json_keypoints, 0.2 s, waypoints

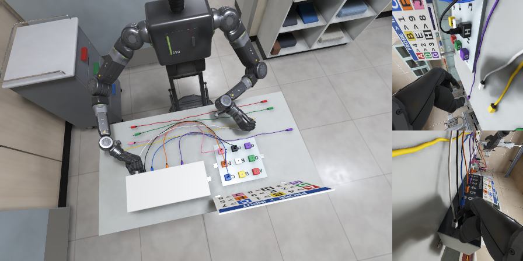R 572 -382 46, 84 0 -54, 0 100 0, 13, tips 15 27 124, 15 67 126, 6 44 74, -10 40 66, -21 39 60. L 438 299 80, 1 84 -54, -100 1 0, 13, tips 15 -27 124, 16 -66 125, 6 -43 75, -10 -40 66, -22 -39 60. Base. Camera 770 -48 1003, -36 3 -93, 19 98 -5
{"right": {"points": [471.2, -381.5, 111.6, 571.9, -398.5, 46.4, 572.0, -365.6, 46.4], "thumb": [15.1, 27.4, 124.3], "index": [14.7, 66.8, 125.7], "middle": [6.2, 43.9, 74.5], "ring": [-9.9, 39.7, 65.9], "little": [-21.1, 38.7, 59.8]}, "left": {"points": [436.9, 198.2, 144.7, 421.6, 299.2, 79.5, 454.4, 298.8, 79.5], "thumb": [15.1, -27.1, 124.1], "index": [15.5, -66.2, 125.1], "middle": [6.3, -43.5, 74.7], "ring": [-10.2, -40.1, 65.8], "little": [-21.5, -38.9, 60.1]}, "base": [0.0, 0.0, 0.000]}

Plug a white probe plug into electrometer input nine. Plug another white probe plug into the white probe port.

{"right": {"points": [471.8, -380.9, 111.5, 572.4, -398.4, 46.2, 572.5, -364.5, 46.2], "thumb": [15.2, 27.5, 124.8], "index": [14.8, 67.6, 124.9], "middle": [6.1, 44.0, 74.1], "ring": [-9.9, 40.0, 65.0], "little": [-20.9, 38.6, 59.9]}, "left": {"points": [437.3, 198.4, 121.1, 422.2, 299.4, 55.9, 454.7, 299.0, 55.9], "thumb": [15.3, -27.6, 124.9], "index": [15.4, -66.5, 125.1], "middle": [6.4, -43.7, 73.8], "ring": [-10.2, -40.2, 65.7], "little": [-21.3, -38.9, 60.3]}}
